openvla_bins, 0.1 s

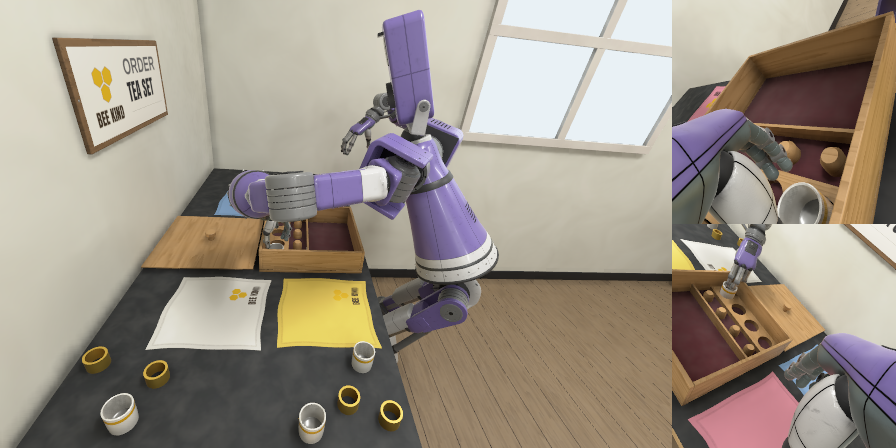R 94 -307 1309, -9 87 49, -86 18 -48, 96, tips 15 -12 123, 21 106 124, 4 106 125, -13 107 122. L -193 54 1011, -10 87 49, -61 34 -72, 56, tips 15 -11 125, 24 -82 126, 6 -82 125, -10 -40 66. Base. Camera 648, 10 -87 -49

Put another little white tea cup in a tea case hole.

128 128 128 128 128 128 255 128 128 128 128 128 128 128 128 128 128 128 128 133 122 115 129 122 125 150 128 128 128 128 128 128 128 128 128 128 128 128 128 128 128
